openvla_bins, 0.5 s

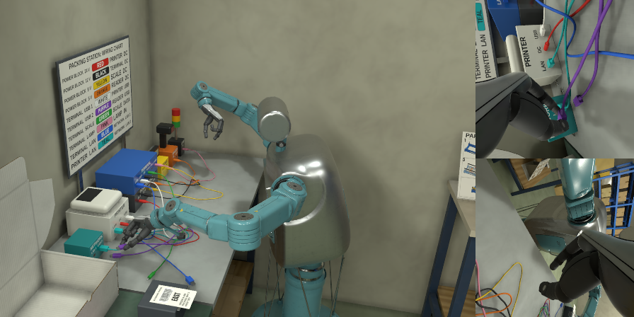R -119 -99 2139, -25 95 -17, 93 18 -32, 15, tips 15 26 124, 15 68 125, 6 44 74. L -373 284 1607, -67 73 -14, 55 35 -76, 5, tips 15 -32 124, 16 -60 126, 7 -44 64. Base. Camera 974, 4 -92 -40

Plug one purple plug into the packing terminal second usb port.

128 128 128 128 128 128 40 128 128 128 128 128 128 128 128 128 138 47 159 127 159 142 0 128 128 128 128 128 128 128 128 128 128 128 128
